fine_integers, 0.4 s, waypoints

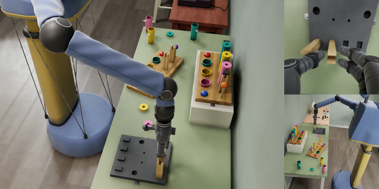R 785 -663 144, 1 0 -100, -11 99 0, 31, tips 0 -28 177, 15 26 178, -15 26 178. Base. Camera 946 -1529 1353, -20 68 -70, 96 29 1
78518,-66337,14445,-1728,31265,-28,3092,0,-2752,17659,1517,2581,17779,-1517,2600,17800,0,0,0

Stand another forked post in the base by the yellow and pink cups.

78512,-66380,14448,-1728,31266,-28,1551,0,-1817,17664,1517,1694,17788,-1517,1713,17809,0,0,0
